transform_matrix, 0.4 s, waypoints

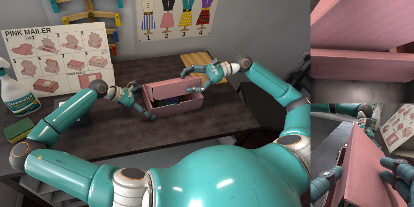R 472 -46 133, 2 96 -27, 97 4 23, 55, tips 0 -37 145, 12 34 147, -12 34 147. L 483 116 29, 6 -81 -59, -100 -7 0, 126, tips 0 82 140, 12 -87 138, -12 -82 142. Base. Camera -67 216 662, 64 -15 -75, -22 -98 1
right matrix: -0.236 0.972 0.023 0.472 0.263 0.041 0.964 -0.046 0.935 0.233 -0.265 0.133; gripper: 0.055; thumb: 0.000 -0.037 0.145; index: 0.012 0.034 0.147; middle: -0.012 0.034 0.147
left matrix: 0.043 -0.998 0.055 0.483 -0.584 -0.070 -0.809 0.116 0.811 0.003 -0.585 0.029; gripper: 0.126; thumb: 0.000 0.082 0.140; index: 0.012 -0.087 0.138; middle: -0.012 -0.082 0.142
base: 0.000 0.000 0.000

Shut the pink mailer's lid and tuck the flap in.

right matrix: -0.264 0.964 0.022 0.472 0.264 0.051 0.963 -0.046 0.928 0.260 -0.268 0.128; gripper: 0.050; thumb: 0.000 -0.033 0.145; index: 0.012 0.035 0.146; middle: -0.012 0.034 0.146
left matrix: 0.045 -0.998 0.049 0.482 -0.584 -0.066 -0.809 0.116 0.811 0.007 -0.585 0.028; thumb: 0.000 0.061 0.147; index: 0.012 -0.081 0.141; middle: -0.012 -0.047 0.151
